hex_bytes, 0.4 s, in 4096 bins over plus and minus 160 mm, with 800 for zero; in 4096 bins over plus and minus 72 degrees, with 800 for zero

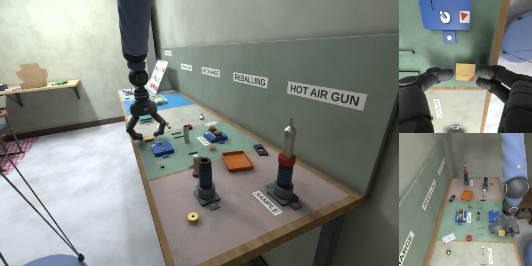R -252 367 839, -1 100 0, -94 -1 -35, 46, tips 0 -35 159, 15 34 160, -15 34 160. Base. Camera 383, -2 39 92, 100 6 0

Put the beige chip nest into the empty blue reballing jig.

8077FC809800800800BEB80083A7FD8007C980B8007C980B800800800
